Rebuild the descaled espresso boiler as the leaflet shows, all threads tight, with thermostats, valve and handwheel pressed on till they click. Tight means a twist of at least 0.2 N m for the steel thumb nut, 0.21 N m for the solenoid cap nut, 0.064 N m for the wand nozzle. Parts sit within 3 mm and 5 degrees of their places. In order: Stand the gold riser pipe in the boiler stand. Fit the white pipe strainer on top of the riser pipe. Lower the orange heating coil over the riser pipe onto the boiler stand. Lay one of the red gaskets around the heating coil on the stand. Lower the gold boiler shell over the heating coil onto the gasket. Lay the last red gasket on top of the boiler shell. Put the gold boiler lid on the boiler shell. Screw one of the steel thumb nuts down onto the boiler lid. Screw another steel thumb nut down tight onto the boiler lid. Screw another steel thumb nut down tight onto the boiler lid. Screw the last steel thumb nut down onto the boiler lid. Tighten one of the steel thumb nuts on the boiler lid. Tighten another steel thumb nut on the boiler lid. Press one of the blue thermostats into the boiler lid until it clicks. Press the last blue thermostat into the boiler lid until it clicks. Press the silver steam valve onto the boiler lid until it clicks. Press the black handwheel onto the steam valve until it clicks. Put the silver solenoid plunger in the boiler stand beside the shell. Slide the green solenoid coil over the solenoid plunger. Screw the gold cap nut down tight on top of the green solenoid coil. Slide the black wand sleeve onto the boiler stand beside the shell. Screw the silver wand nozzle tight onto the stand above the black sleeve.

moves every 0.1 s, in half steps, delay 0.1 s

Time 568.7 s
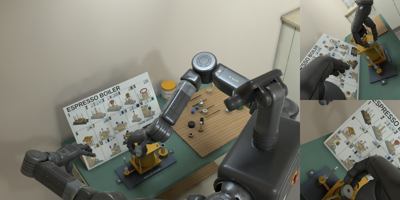C541 R475780488498600502417497555025t514527624i524567625m505567626r490541559l478541553e545708531 L422767464519596521439528426096t515512623i521394624m504394625r487393622l472396602e459733397

R502498504497402501500m501500500r500500502l500500502
R501498503497424501500r500500502l500500502
R500498500497438501500e517480507
R502498501500442500500r500500502
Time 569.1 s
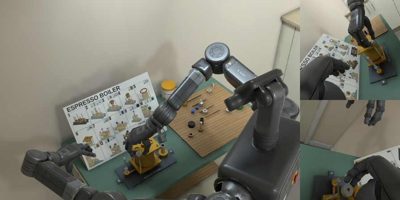C541 R475780488497600500401497488027t515526624i523568625m506567625r490541562l478540557e557705540 L423767464519596521439528426096t515512623i521394624m504394625r487393622l472396602e459733397

R501496503500444500500r500500502l501500501
R499498502499444502500r500500502l501500501e503526506
R499498502499446502500r500500502e508568514
R502498501500446500500l500499501 Le502504504
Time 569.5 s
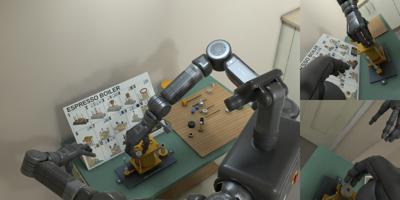C541 R475780488497600499414497450027t515526624i523568625m506567625r490540564l479540558e558704540 L422767464519596521439528426096t515512623i521394624m504394625r487393622l472396602e460732397

R504498500500442500500
R503500499500430500500
R501496498499420502500
R501498498500408500500
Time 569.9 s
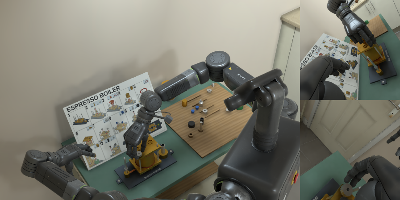C541 R475780489499600497442497419027t515526624i523568625m506567625r490540566l479539559e557718541 L423767464519596521439528426096t515512623i521394624m504394625r487393622l472396602e460733397

R500498500502394501500e419528436
R498500499500382500500
R499498497500374500500e396500388
R502498497500392500500
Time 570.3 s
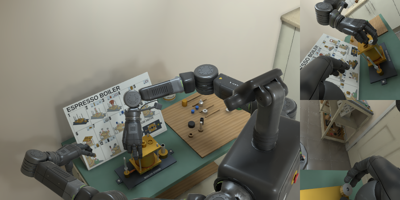C541 R474780489500600496510496401027t515526624i523568625m506567625r490540566l479539560e543725529 L422767464519596521439528426096t515512623i521394624m504394625r487393622l472396602e460733397

R503496499502440501500
R503498502503478499500
hold
hold
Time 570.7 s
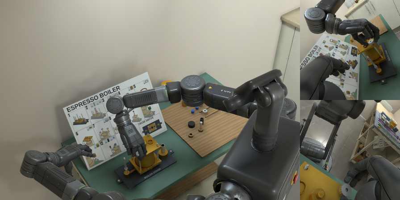C541 R474780488502600496556495417027t516526624i523568625m506567625r490540566l479539560e532725515 L422767463519596521439528426096t515512623i521394624m504394625r487393622l472396602e460733397

hold
R503498499
Rt499503500i500496500m500495500
Rt499504500
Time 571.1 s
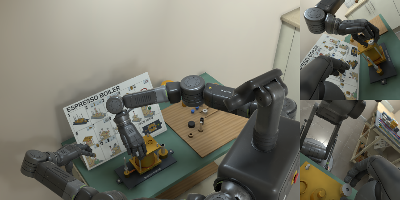C541 R474780488503600497556496417027t516526624i523568625m506567625r490540566l479539560e531724515 L422767464519596521439528426096t515512623i521394624m504394625r487393622l472396602e460733397

Ri500496500m500495500
R503498502500502500500t500504500i500501500m500495500
R503498502500506500500t501500500i500499500m500499499
R503500502499514502500t501507498i500496499m500496498r500500499l500501499
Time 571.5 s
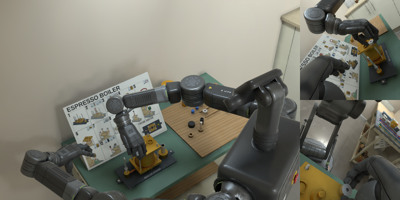C541 R474780488503600497556496417020t515529624i523565625m506562626r490540566l479539560e531724515 L422767464519596521439528426096t515512623i521394624m504394625r487393622l472396602e460733397

R503500502501532503500t501511497i499493498m500494497r500500497l501500497
R505498503502566501500t501509498i499495499m500495498l501501497e552500566
R506498501500598500500t502509498i499495499m499494498r500500497
R506498501500614500500t502511497i499494499r500500497l501500498e593494592
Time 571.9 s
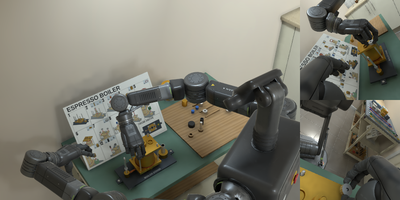C541 R474780488501600498534497406017t514531624i523564625m507562625r490540563l479539557e537725523 L422767464519596521439528426096t515512623i521394624m504394625r487393622l472396602e460733397

R506498501497612501500t503513496i499493498m499493497l500500498
R504498500499602502500t503514496i499492498m500492497r500500497l500500498e575470559
R504498498499594502500l500500498e553444540
R504498498499580502500r499501497l500501498
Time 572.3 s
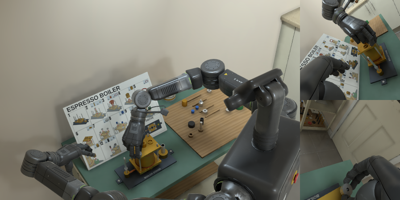C541 R475780488499600498459497409016t514532624i523564625m506561625r491540560l479540555e554722538 L423767464519596521439528426096t515512623i521394624m504394625r487393622l472396602e460733397

R505498499499566502500m500493497l500501498
R504498498500556500500e505438499
R504498498500554500500
R505500496500554500500t504514496r500501499l500501499e495464493 Le501502503
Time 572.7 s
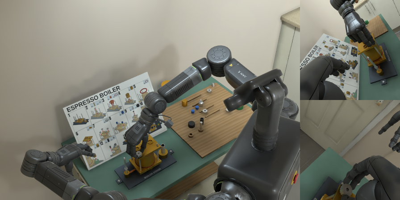C541 R475780488497600498420497440016t514531624i524563625m506561625r490541557l479541552e559709541 L422767464519596521439528426096t515512623i521394624m504394625r487393622l472396602e459733397

R505498496500556500500e498506499
R505500496500558500500e502548508
R504500498500560500500r500501499e497562505
R502500497500574500500
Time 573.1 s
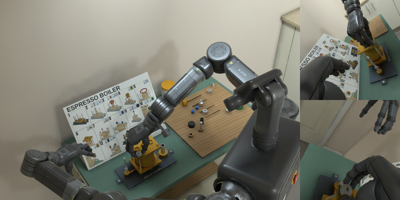C541 R475780488497600499403497475016t513531624i524563625m506561625r490542557l478542551e559708541 L422767464519596521439528426096t515512623i521394624m504394625r487393622l472396602e460733397

R502498497500594500500
R501498494500606500500
R500498496500612500500
R500498496501614498500e414510426
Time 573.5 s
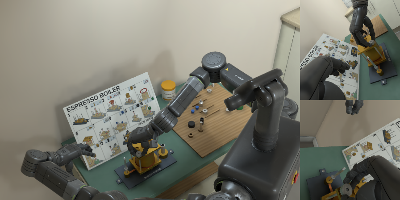C541 R475780488497600500407497536016t514531624i524563625m506561625r490542556l478542551e552716537 L423767464519596521439528426096t515512623i521394624m504394625r487393622l472396602e460733397

R500498496501616498500t505515495r500501500e416506418
R498498496503616499500e424512415
R499500497501616498500e430494412
R499498497501614498500e441474414
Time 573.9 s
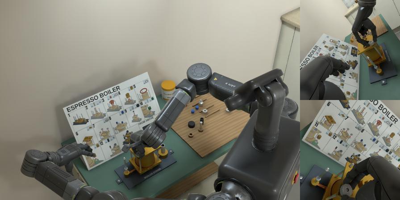C541 R475780488498600502461497592016t514531624i523563625m506561625r490543556l478542551e536719522 L423767464519596521439528426096t515512623i521394624m504394625r487393622l472396602e460733397

R497498498501614498500
R498498499501616498500e458516423
R500500500499616497500e465504427
R500498500500586500500e477490448
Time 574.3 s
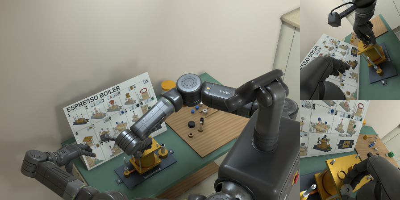C541 R475780488501600503540496592016t513531624i523563625m506561625r490543556l478542551e526718506 L423767464519596521439528426096t515512623i521394624m504394625r487393622l472396602e460733397

R500496500500542500500
Rt507514496i499492497
R500498500497502501500
hold
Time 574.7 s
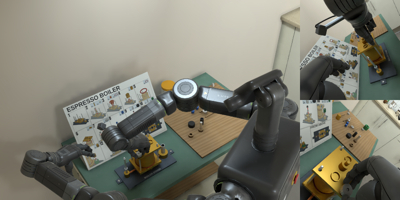C541 R475780488503600503571496570016t514532624i524563625m506562625r490543556l478542551e523716500 L423767464519596521439528426096t515512623i521394624m504394625r487393622l472396602e460733397

hold
Rt504510497i499494498m500495498
R501498503498496499500t501503499i500498499m500498499
R502498501498484499500t500499500i500501500m500501500
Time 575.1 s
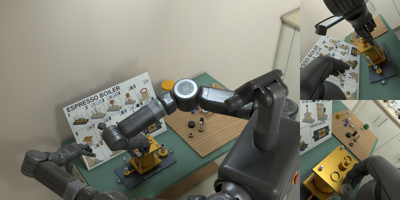C541 R475780488502600503572497570017t515532624i524564625m506562625r490543556l478542551e523717500 L423767463519596521439528426096t515512623i521394624m504394625r487393622l472396602e460733397

R502498501500466500500t500499500i500501500m500501500e505504515
R502498501500430500500t500498500i500502500m500502500e516514537
R502498501500396500500t500498500i500502500m500502500
R504498500500380500500t501498500m500502500
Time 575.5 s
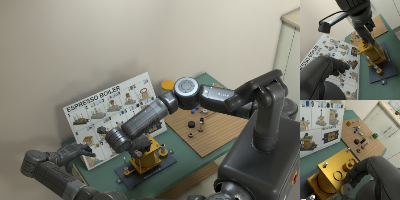C541 R474781488502600503551496586021t514530624i524566625m506564625r490543556l478542551e525717504 L422767464519596521439528426096t515512623i521394624m504394625r487393622l472396602e460733397

R505496499500376500500
R508498498498376499500t500499500
R507498499500378500500
R506498501500376500500m500501500r500499502l500499501
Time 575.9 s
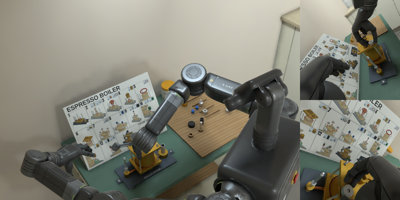C541 R474781488499600503468497595025t515528624i524567625m506566625r490543556l478542551e534712519 L422767464519596521439528426096t515512623i521394624m504394625r487393622l472396602e460733397

R504498500500378500500r500500504l500498504e580482578
R503498502500378500500t500499501m500501500r500499504l500499503
R503498502498384499500r500497504l501499506e576484557
R502496504497404501500r500497504
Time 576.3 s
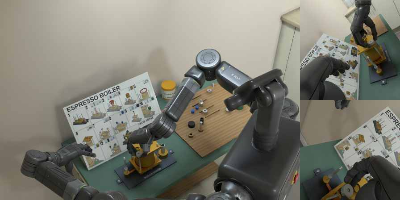C541 R475781488497600502407497536025t514527624i524567625m506567625r490543560l478540554e550708535 L423767464519596521439528426096t515512623i521394624m504394625r487393622l472396602e460733397

R501496503497424501500r500499505l501499504
R502498501497438501500e518480508
R502498501500442500500r500500502
R499496502499444502500r500500501
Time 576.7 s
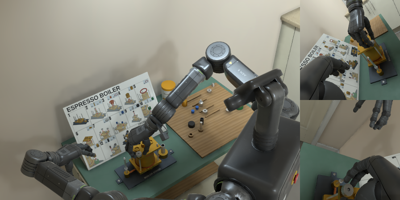C541 R475781488498600499403497477026t514527625i524567625m506567626r490540565l479539559e558704540 L423767464519596521439528426096t515512623i521394624m504394625r487393622l472396602e460733397

R499498502499446502500
R499498502499448502500e506562513
R502498501500446500500e505582512
R504500500500444500500
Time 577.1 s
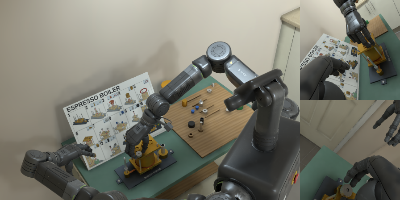C541 R475780488497600498418497442026t514527625i524567625m506567626r490540566l479539559e559708541 L422767464519596521439528426096t515512623i521394624m504394625r487393622l472396602e460733397

R503498499500430500500
R501498498500418500500
R501498498500406500500
R500498500501394503500e418524437
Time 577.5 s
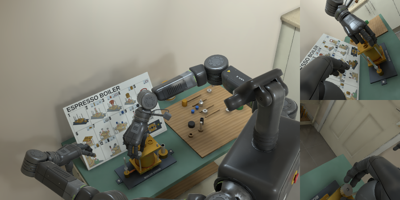C541 R475780488499600497454497411026t514527625i524567625m506567626r490540566l479539559e555721539 L423767464519596521439528426096t515512623i521394624m504394625r487393622l472396602e460733397

R500498500499382502500
R498498499502376501500t500499500
R502498497500392500500e410494391
R503496499503438499500
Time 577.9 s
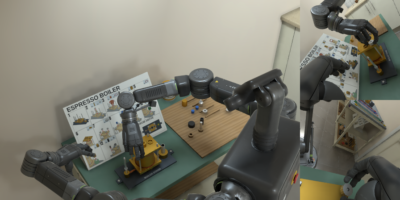C541 R474781488501600496531496405025t515528624i524567625m506567626r490540566l479539559e538726524 L422767464519596521439528426096t515512623i521394624m504394625r487393622l472396602e460733397

R503496502503478499500
hold
hold
hold
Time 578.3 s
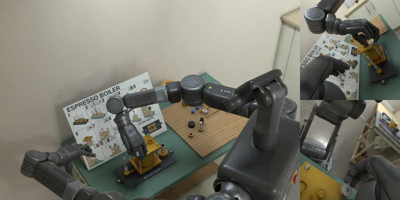C541 R475780488502600496556496417027t515526625i524567625m506567626r490540566l479539559e531724515 L422767464519596521439528426096t515512623i521394624m504394625r487393622l472396602e460733397

hold
Rt500505500i500496500m500495500
Rt500506500
R503498502500502500500t500506500i500495500m500494500
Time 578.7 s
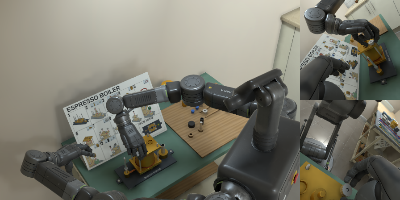C541 R474780488502600497556496417025t515527625i524567625m506566626r490540566l479539559e531724515 L422767464519596521439528426096t515512623i521394624m504394625r487393622l472396602e460733397

R503498502500504500500t500500499i500495500m500499500
R504498500500510500500t500503499i499499500m500498499
R504500500502522501500t501509498i499497499m500495498r500500499l500500499
R503500502502556501500t502516496i499495498m500492497r500500497l500500497
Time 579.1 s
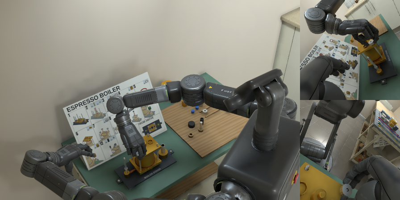C541 R474780488503600497553496415020t515529624i524563626m506564626r490540566l479539559e532724516 L422767464519596521439528426096t515512623i521394624m504394625r487393622l472396602e460733397

R503498502499592502500t502516496i499494498m500492497l501500497e572504587
R506498501499610502500t502516495i499493498r500500497
R506498501499612502500t502517494i498492497m499491496r500500497l501501497e590488584
R505498498499604502500
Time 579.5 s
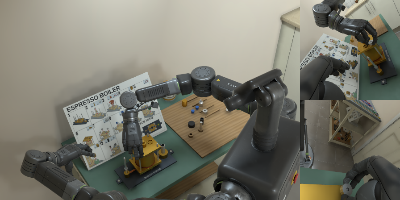C541 R475780488500600497501497400017t514532624i524563625m506563626r490540563l479539557e545725531 L422767464519596521439528426096t515512623i521394624m504394625r487393622l472396602e460733397

R504498498499598502500t503516495r500500497l500500498e562452545
R502498497499586502500r500500497l500500498
R501498498500568500500e517436510
R501498498498558499500
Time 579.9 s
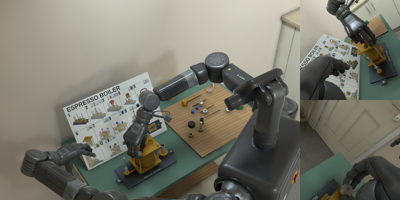C541 R475781488498600498437497423016t514532624i524563625m505562625r491540559l479539554e558716541 L423767464519596521439528426096t515512623i521394624m504394625r487393622l472396602e460733397

R501498498500556500500r499501498l500501499
R504498498500554500500e499456493
R504498498500556500500e502496501
R502498497498558499500r500502499l500501499e503536506 Le502496501
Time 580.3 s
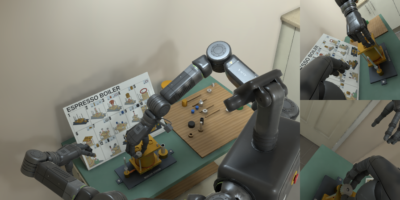C541 R475781488497600499412497453016t514532624i524563625m505562625r490541557l479540552e559704540 L422767464519596521439528426096t515512623i521394624m504394625r487393622l472396602e460733397

R502498497499560502500e499558506
R501498498500570500500e488556498
R501498498500588500500
R499498497500604500500
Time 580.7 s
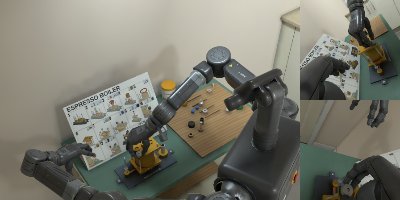C541 R475781488497600500400497495016t514532624i524563625m505562625r490542556l478541551e558713541 L423767464519596521439528426096t515512623i521394624m504394625r487393622l472396602e460733397

R499498497502614501500e425520446
R499498497500614500500e416510429
R499498497501616498500e419506424
R498498499501616498500
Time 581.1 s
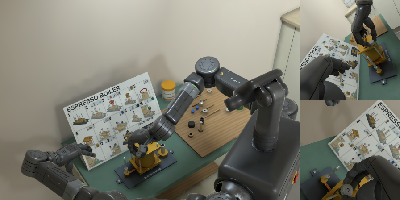C541 R475781488497600501424497564016t513532624i524563625m505562625r490542556l478541551e545717531 L423767464519596521439528426096t515512623i521394624m504394625r487393622l472396602e460733397

R500498500501616498500t505517495m501492497e431504415
R500498500501616498500e440494415
R500498500501614498500
R500498500501616498500e459510426
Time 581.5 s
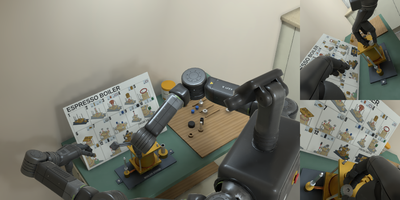C541 R475781488499600503494497600016t513531624i524562625m506562625r490542556l478541551e531718515 L423767464519596521439528426096t515512623i521394624m504394625r487393622l472396602e460733397

R500498500499618497500e461488423
R500498500498600499500e471478438
R500496500500556500500t507517494
R502498501500520500500
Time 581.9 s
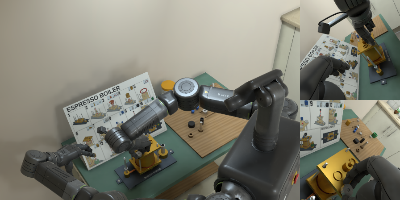C541 R474781488502600503566496575016t513532624i524563625m506563626r490542556l478541551e524717501 L422767464519596521439528426096t515512623i521394624m504394625r487393622l472396602e460733397

hold
hold
Rt505513496i499493498m499491496
R502498501498496499500t502506499i499497500m500496499
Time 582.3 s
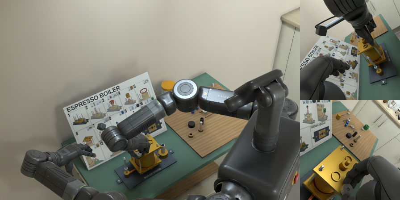C541 R474781488502600504572496570016t514532624i524563625m506563626r490542556l478541551e523717500 L423767464519596521439528426096t515512623i521394624m504394625r487393622l472396602e460733397

R502498501498484499500t500499500i500501500m500501500
R503498502497466498500t500499500i500501500e506506517
R504500500497430498500t500498500i500502500m501502500e519516543
R504498500498398499500t500498500i500502500m501502500
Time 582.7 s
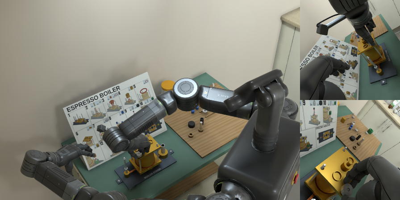C541 R474781488502600504563496578019t513531624i524565625m506565626r490542556l478541551e524717501 L422767464519596521439528426096t515512623i521394624m504394625r487393622l472396602e460733397

R504498500499380502500t500498500i500502500m500502500
R507496499500376500500t500498500i500500499e543458570
R508498498500376500500i500499500
R507498499500376500500m500501500
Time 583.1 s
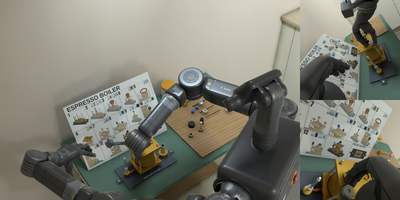C541 R474781488499600504490496599024t514528624i524566625m506567626r490542556l478541551e531713515 L422767464519596521439528426096t515512623i521394624m504394625r487393622l472396602e460733397

R506498501498378499500t501499500i500501500r500498503l501498503
R503498502498378499500i500501500
R503498502500380500500m500500499r500499506l500499505e581490569
R503498502499382502500i500501500r500499504l500499503
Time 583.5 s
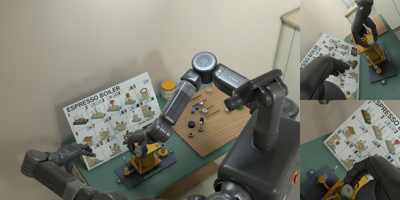C541 R475781488498600502417497555026t514527624i524566625m506568626r490541559l479540553e545709531 L422767464519596521439528426096t515512623i521394624m504394625r487393622l472396602e460733397

R503496502499402502500t500499500r500499503l501499503e555480536
R502498501497424501500r500500502l501499502
R500498500498438499500r500500502l500500503
R502498501498442499500r500500502l500500502
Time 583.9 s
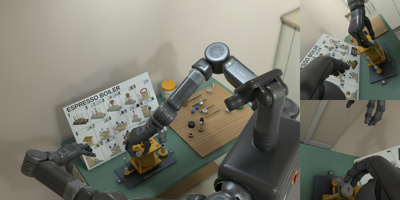C541 R475781488497600500401497488027t515526624i524567625m506568625r490540563l479538557e557705539 L423767464519596521439528426096t515512623i521394624m504394625r487393622l472396602e460733397

R501496503499444502500r500500502
R499498502499446502500
R499498502499446502500e506562513
R502498501500446500500e505584512
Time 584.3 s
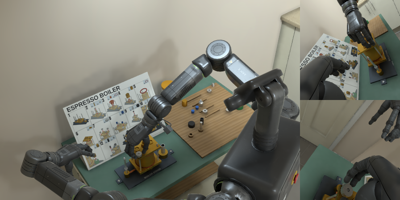C541 R475781488497600499413497450027t514526624i524567625m506568625r490540565l479538559e558704540 L422767464519596521439528426096t515512623i521394624m504394625r487393622l472396602e460733397

R503500502500444500500
R503498499500432500500
R501498498500420500500
R501498498500406500500e441540457
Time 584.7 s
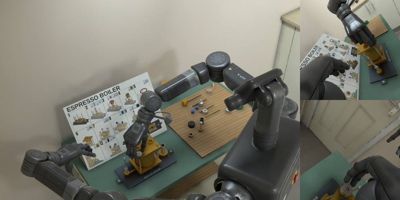C541 R475781489499600497441497420027t514526624i524567625m506568625r490540566l479538559e558719541 L423767464519596521439528426096t515512623i521394624m504394625r487393622l472396602e460733397

R500500500499392502500
R501498498499380502500e403512412
R499498497502378501500
R501496498502394501500
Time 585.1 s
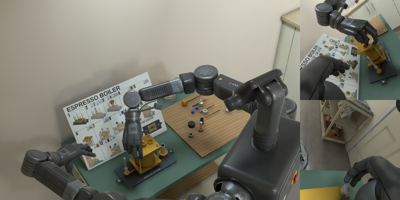C541 R475781488500600496511496401026t515527624i524567625m506568625r490540566l479538559e543725529 L422767464519596521439528426096t515512623i521394624m504394625r487393622l472396602e460733397

R503498499503440499500
R503498502503478499500
hold
hold
